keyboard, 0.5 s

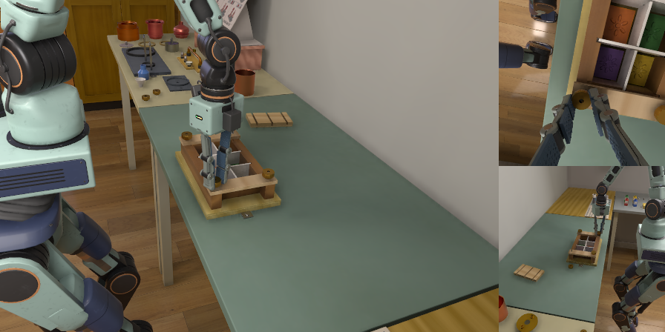R -43 473 736, 0 100 0, 65 0 76, 24. Base. Camera 564, 3 51 86, 100 -6 0

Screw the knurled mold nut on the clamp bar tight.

> e59 x24
